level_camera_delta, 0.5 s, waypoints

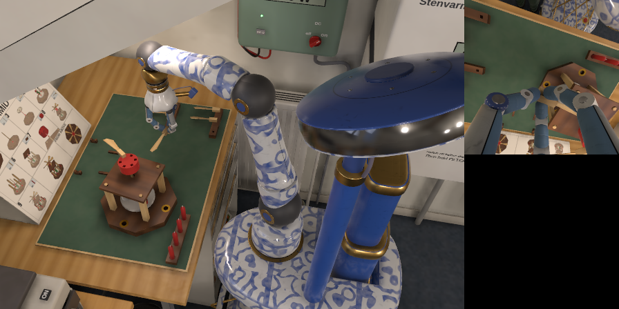R -187 1030 966, 7 100 -5, -42 -1 -91, 8, tips 0 -11 145, 11 5 146, -12 7 146. Base. Camera 2062, 0 77 64, 100 0 0

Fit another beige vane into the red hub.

R436454409492433504492t500503499i488497494m512496494 B500500500
